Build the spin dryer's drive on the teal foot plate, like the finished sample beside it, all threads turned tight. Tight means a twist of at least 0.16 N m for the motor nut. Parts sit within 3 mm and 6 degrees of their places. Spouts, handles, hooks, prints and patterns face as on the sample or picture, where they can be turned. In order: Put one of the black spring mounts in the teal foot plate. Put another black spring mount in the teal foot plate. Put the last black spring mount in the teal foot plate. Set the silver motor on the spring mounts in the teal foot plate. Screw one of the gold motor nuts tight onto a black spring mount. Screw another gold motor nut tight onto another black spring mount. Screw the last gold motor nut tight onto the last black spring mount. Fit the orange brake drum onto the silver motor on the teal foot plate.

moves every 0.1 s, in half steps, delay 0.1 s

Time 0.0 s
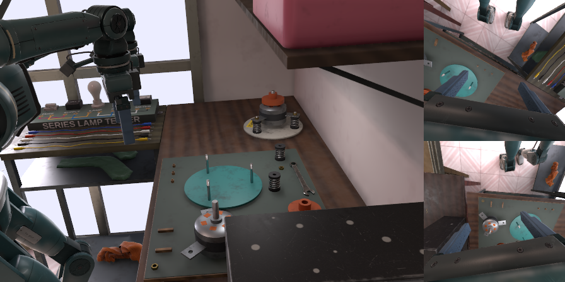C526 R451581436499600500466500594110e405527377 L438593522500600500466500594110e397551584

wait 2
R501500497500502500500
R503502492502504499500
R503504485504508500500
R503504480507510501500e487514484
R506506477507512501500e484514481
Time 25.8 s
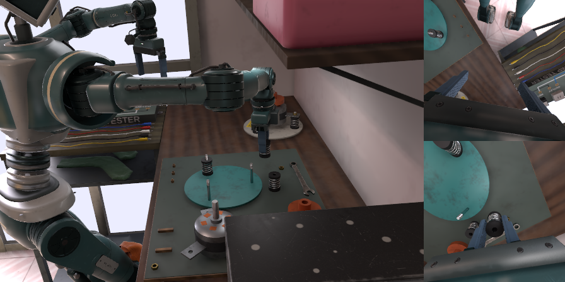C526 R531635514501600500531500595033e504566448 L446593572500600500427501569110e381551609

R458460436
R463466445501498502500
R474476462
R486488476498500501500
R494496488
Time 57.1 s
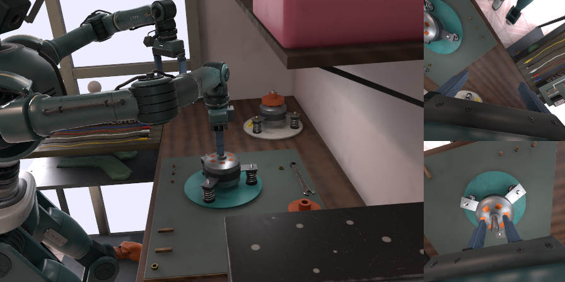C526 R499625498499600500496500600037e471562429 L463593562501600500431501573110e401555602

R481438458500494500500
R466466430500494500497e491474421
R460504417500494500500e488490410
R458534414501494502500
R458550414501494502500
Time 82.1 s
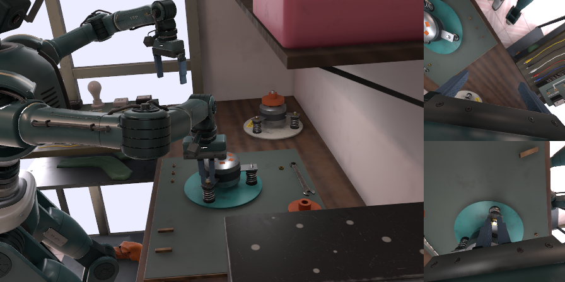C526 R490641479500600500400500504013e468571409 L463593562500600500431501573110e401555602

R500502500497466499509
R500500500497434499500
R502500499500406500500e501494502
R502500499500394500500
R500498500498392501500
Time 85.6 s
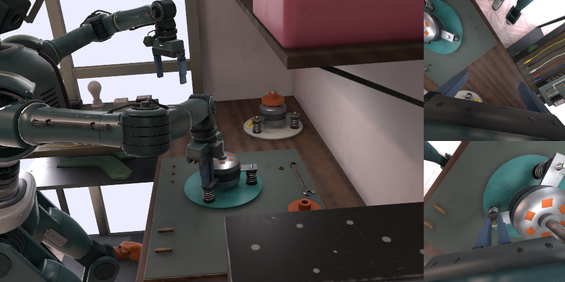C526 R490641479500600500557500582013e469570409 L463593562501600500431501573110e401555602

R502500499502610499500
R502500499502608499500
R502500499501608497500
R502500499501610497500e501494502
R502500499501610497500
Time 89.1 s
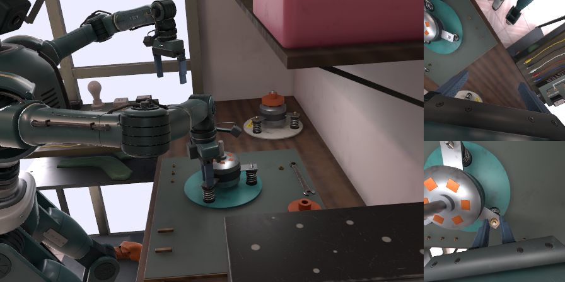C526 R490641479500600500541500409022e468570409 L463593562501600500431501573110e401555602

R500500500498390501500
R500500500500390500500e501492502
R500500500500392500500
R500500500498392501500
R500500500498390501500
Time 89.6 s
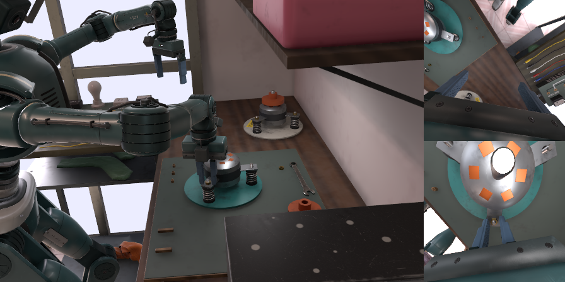C526 R490641479500600500599500489022e469569409 L463593562501600500431501573110e401555602

R500500500500390500500
R500500500500392500500
R500500500498392501500
R500500500498390501500
R500500500500390500500
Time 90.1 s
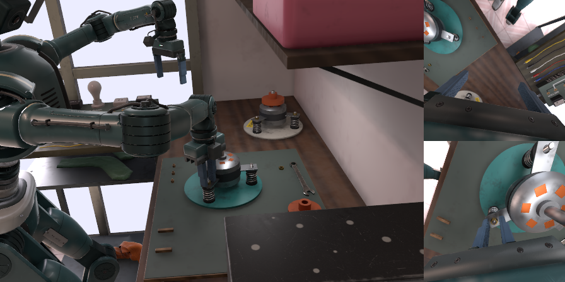C526 R490641479500600500559500581022e468570409 L463593562501600500431501573110e401555602

R500500500500392500500
R500500500498392501500e501492502
R500500500497396499500
R500500500499426498500
R500500500500462500485
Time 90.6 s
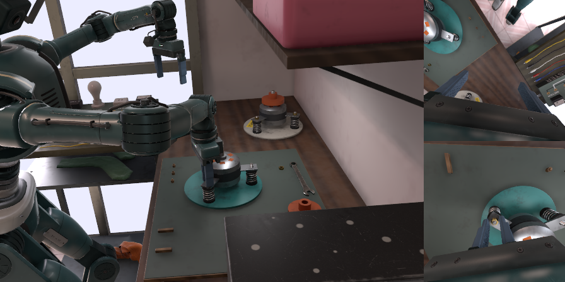C526 R490641479500600500465500594022e469569409 L463593562501600500431501573110e401555602

R500500500500506500500
R500500500500546500500
R502500499500578500500
R502500499500600500500
R502500499502608499500e501494502
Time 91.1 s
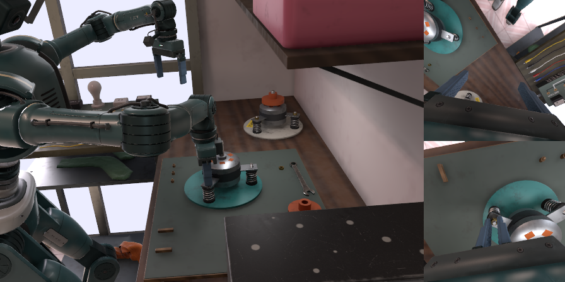C526 R490641479500600500498500600014e469570409 L463593562501600500431501573110e401555602

R502500499502608499500
R502500499502608499500
R502500499502610499500
R502500499502610499500
R502500499501608497500
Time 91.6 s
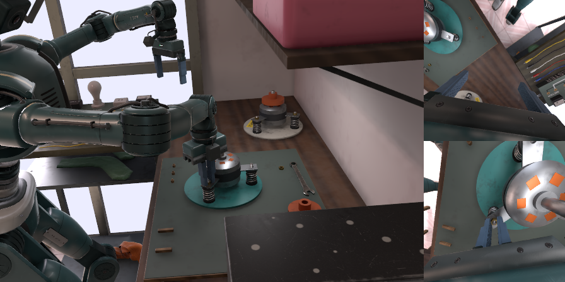C526 R490641479499600500585501552013e469570409 L463593562501600500431501573110e401555602

R502500499501608497500e500498500
R502500499501610497500
R502500499501610497500
R502500499501604497500e500496500 Le500502500
R500500500500476500500
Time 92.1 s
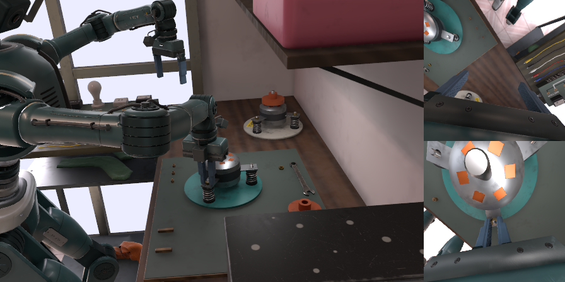C526 R490641479499600500589501454013e468570409 L463593562501600500431501573110e401555602

hold
hold
hold
hold
R500500500500512500500
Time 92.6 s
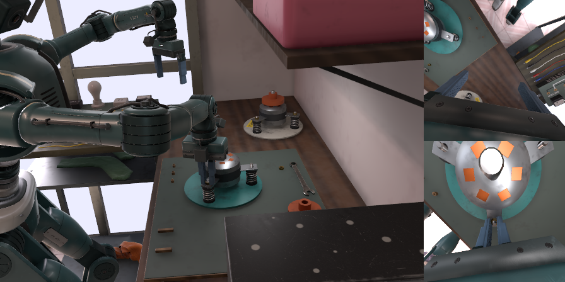C526 R490641479499600500596501472013e469570409 L463593562501600500431501573110e401555602

R500500500500524500500
R500500500500520500500
R500500500500510500500
hold
hold
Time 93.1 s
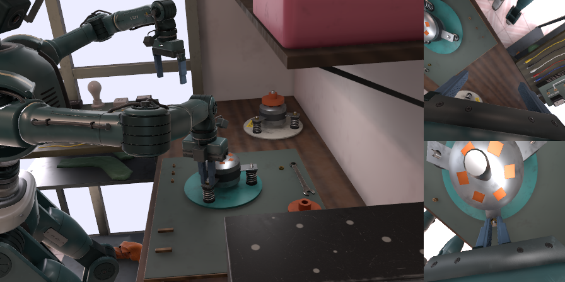C526 R490641479499600500592501462013e469570409 L463593562501600500431501573110e401555602

R500500500500504500514
hold
hold
hold
hold
hold
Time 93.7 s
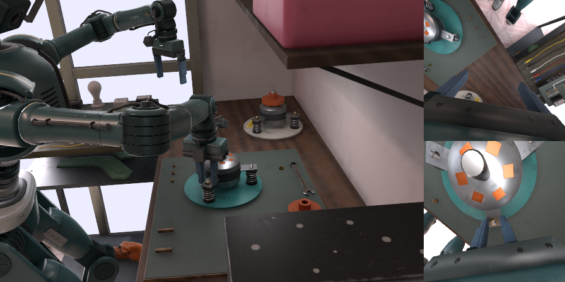C526 R490641479499600500592501460027e469570409 L463593562501600500431501573110e401555602

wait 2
R500490500
R500480500
R500466500
R500458500
R500464500
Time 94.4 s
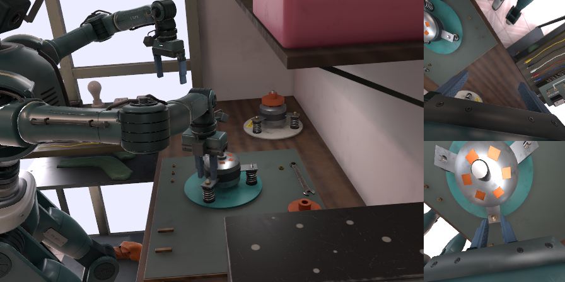C526 R490636479499600500592501460027e468568409 L463593562501600500431501573110e401555602

R500476500
hold
R500496500
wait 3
R501500497 B500500501
R499500494 B501500503
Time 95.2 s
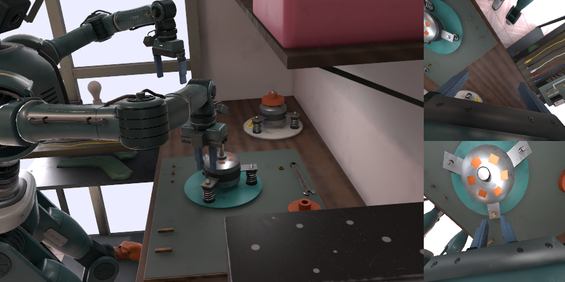C526 R490631479499600500592501460027e468565408 L463593562501600500431501573110e401555602

R497500490500502500500 B502501505
R497502486500504500500 B502501507
R497502481500504500500 B502501508
R494500476500504500500 B503501510
R493500472500504500500 B504501512
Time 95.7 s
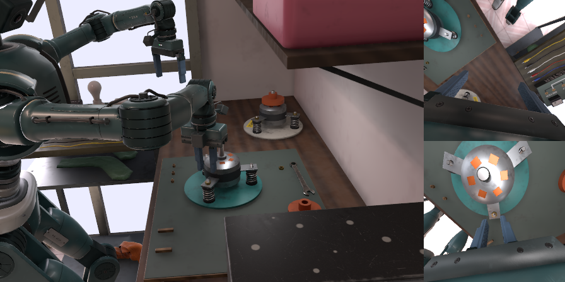C526 R490631479499600500592501460027e469565408 L462593564501600500430501571110e399555603

R494500470500506500500 B504502514
R493500468500506500500 B505502515
R491500464498506501500 B505502517
R492500462498508501500 B506502518
R488500459500508500500 B506502519
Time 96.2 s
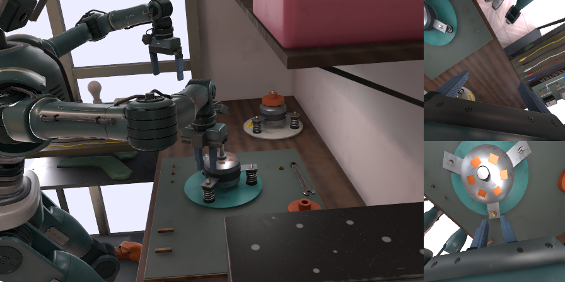C526 R490631479499600500592501461027e473565407 L459593571501600500426501567110e394555607

R487500457500508500500 B506502520
R488500454500508500500 B506502521
R490500454500510500500 B507503522
R489500452500510500500 B507503523
R486500451500508500500 B507503523
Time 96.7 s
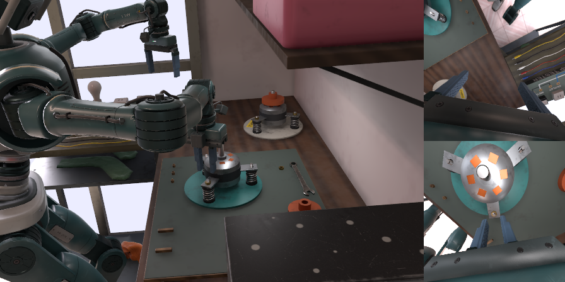C526 R490631479500600500592500460027e477566406 L454593581501600500421501561110e387555611

R486500451501508502500 B507503523
R488500450499510503500 B507503524
R488500450498510501500 B507502524
R488500450500510500500 B507502523
R488500450500510500500 B507503523
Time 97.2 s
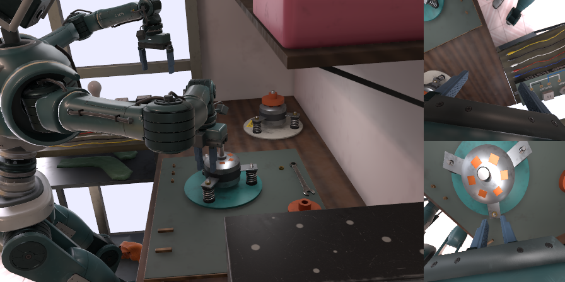C526 R490631479499600500592501460027e480566405 L448593591501600500416501554110e378555615

R487500453500508500500 B507503522
R486500455500508500500 B507503522
R489500456498508501500 B506502521
R490500458498508501500 B506502520
R491500460500508500500 B506502519
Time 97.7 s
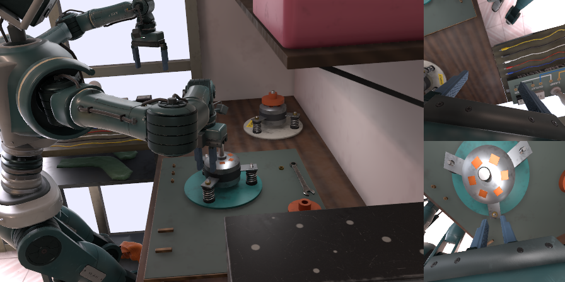C526 R490631479499600500592501460027e481567405 L441593601501600500411501546110e369555618

R492500462500506500500 B505502518
R492500466500506500500 B505502516
R493500468500506500500 B505502515
R494500471500506500500 B504502513
R494500476500504500500 B503501511
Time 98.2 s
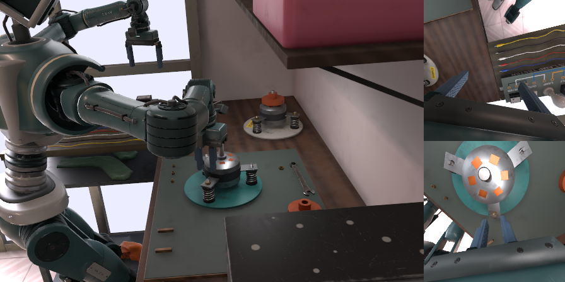C526 R490631479499600500592501461027e481568405 L435593607501600500408501540110e362555620

R494498480500504500500 B503501510
R496500484 B503501508
R496500488498502501500 B502501506
R497500490 B501501504
R499500494500502500500 B500500503
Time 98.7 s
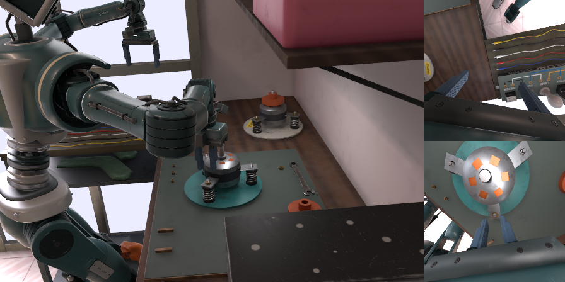C526 R490631480499600500592501461027e480569406 L432593611501600500407501537110e358555621

hold
hold
hold
hold
R511502495500496500500
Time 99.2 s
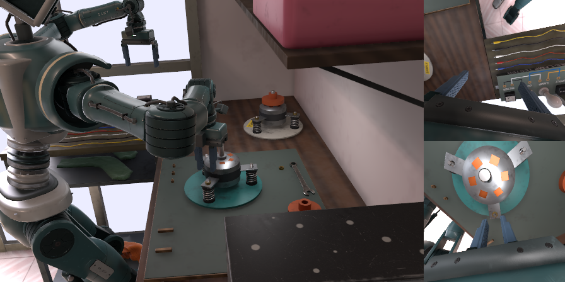C526 R490631479499600500592501461027e480569405 L431593611501600500407501536110e358555621

R523506488499490498500
R541512479499482498500
R559516470500474500500
R571518464500470500500
R575520462499468498500
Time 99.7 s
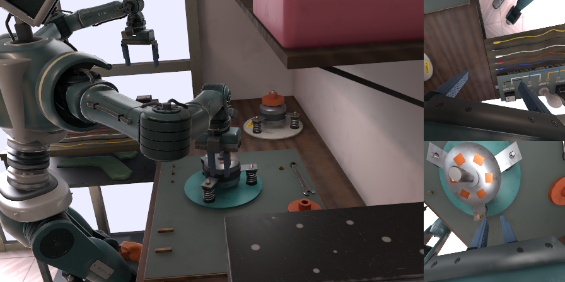C526 R501634474499600500597501476027e478569404 L431593611501600500407501537110e358555621

R578520463499466498500
R577520461500464500500
R577520461500464500500
R577520461499466498500
R578520463499466498500
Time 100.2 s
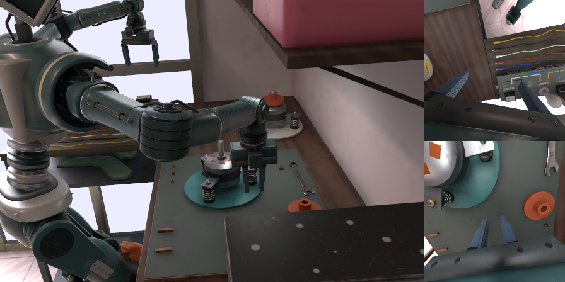C526 R522640463499600500600501508027e478569404 L431593611501600500407501536110e358555621

R577520461499466498500
R577520461500466500500
R577520461498466501500
R577522461497466499500
R575526462499466498500
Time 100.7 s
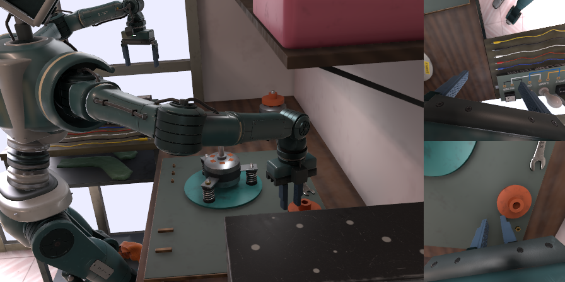C526 R543645452499600500592501539027e484570410 L431593611501600500407501536110e358555621

R570528465499466498500e532504540
R562526468499470498500
R546518476499478498500
R526514485498486501500
R512506494
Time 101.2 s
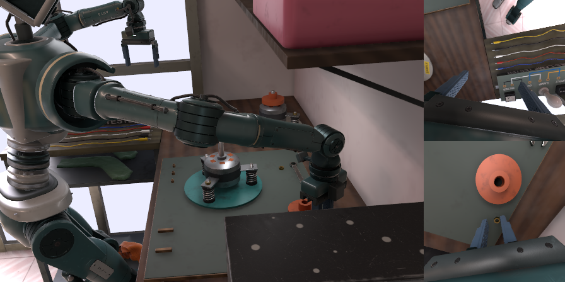C526 R559652444500600500579500562027e492572420 L431593611501600500407501536110e358555621

hold
hold
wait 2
R500502500
R502506499
R503508501500500500497
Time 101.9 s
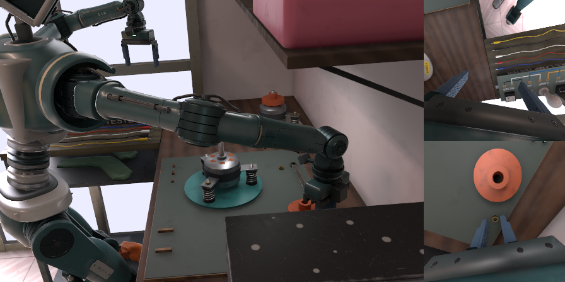C526 R560653443500600500578500563027e493573422 L431593611501600500407501536110e358555621

R503508501
R502510499
R500512500
R500512500
R500510500
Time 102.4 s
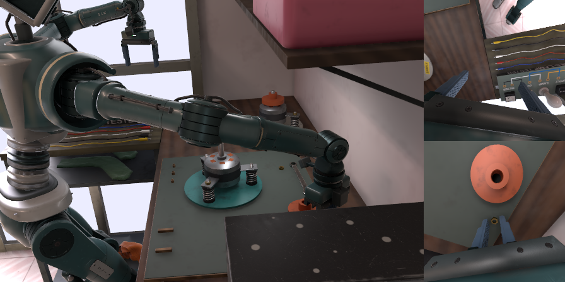C526 R561656443500600500578500563024e493574424 L431593611501600500407501537110e358555621

R500510500
R500510500
R500512500
R500512500
R500500500
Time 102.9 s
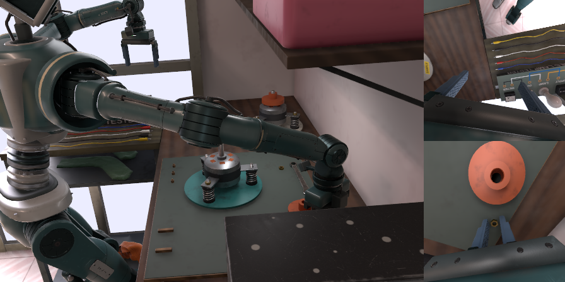C526 R561658443500600500578500563024e494575425 L431593611501600500407501537110e358555621

hold
hold
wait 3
R501500497
R502498495500502500484
hold
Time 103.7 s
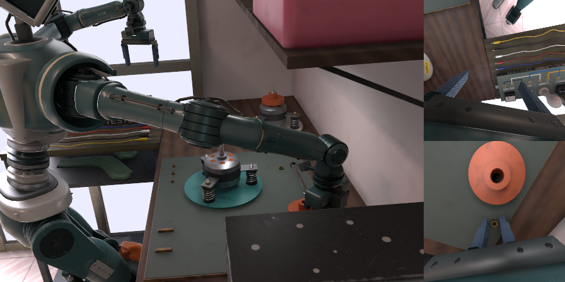C526 R561658443500600500578500563024e494575424 L431593611501600500407501536110e358555621

hold
hold
hold
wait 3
R496490506500494500500
R491476513500486500500
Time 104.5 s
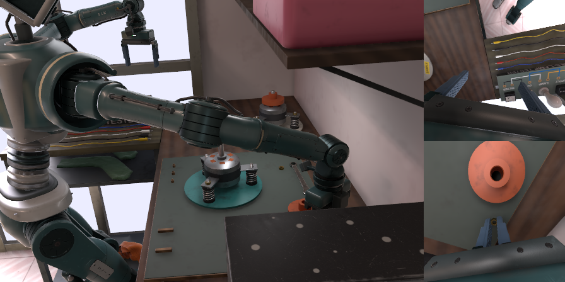C526 R561657443500600500578500562013e494575424 L431593611501600500407501536110e358555621

R483458524500478500500
R476446532500470500500
R469446540500466500500
R465454547501466502500
R463462550501464502500
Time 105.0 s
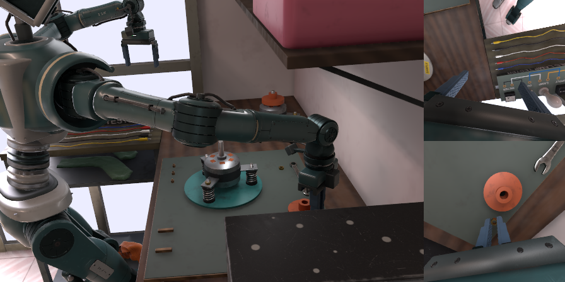C526 R556646450501600500562500579013e490571418 L431593611501600500407501536110e358555621

R460468554501464502500
R457474560500464500500
R454482564500464500500
R452486565501464502500
R450486566501464502500
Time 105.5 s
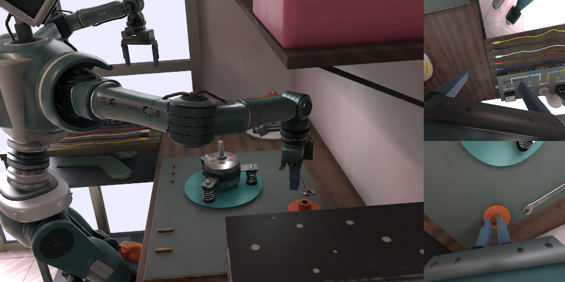C526 R544638466501600500531500595013e489569416 L431593611501600500407501536110e358555621

R452486565501464502500
R452486565500466500500
R450486566500466500500e515492521
R452486565501464502500e518492527
R454488564501464502500e518494531
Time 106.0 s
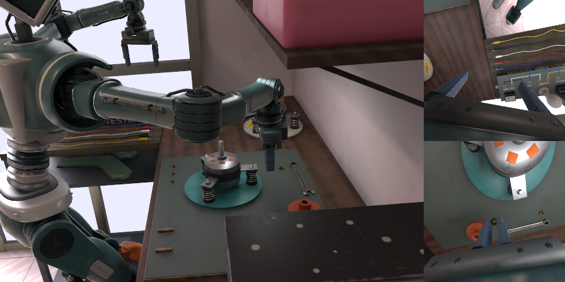C526 R531634484501600500497500600013e492568420 L431593611501600500407501537110e358555621

R456490558500468500500e515496533
R466494544500476500500
R479500529501484502500
R489500514501492502500
hold
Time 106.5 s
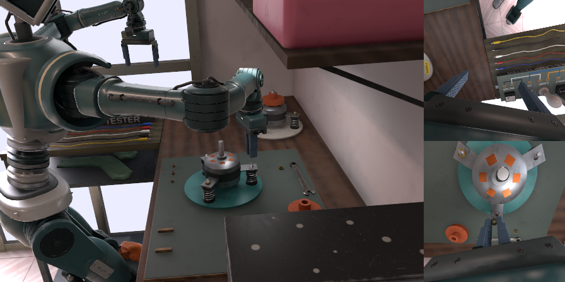C526 R521631498500600500471500596013e496567428 L431593611501600500407501536110e358555621

hold
hold
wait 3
R501514502
R502526504
R502528504
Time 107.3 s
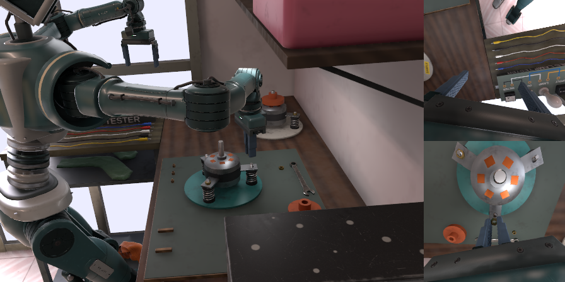C526 R521632498500600500470500595013e496568428 L431593611501600500407501536110e358555621

R501524502
R500520500
R500514500
R500512500
R500512500
